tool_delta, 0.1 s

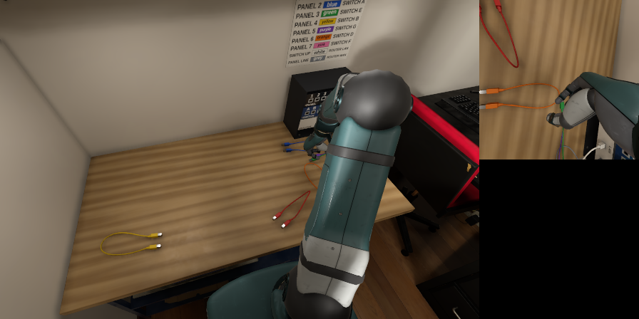R 319 646 581, 61 79 -5, -71 57 41, 14, tips 15 27 124, 15 68 126, 7 44 74. Base. Head -15 49. Camera 1562, 0 75 66, 100 0 0

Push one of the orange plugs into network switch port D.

R518504511499508466499i500501500m500500500 B500500500
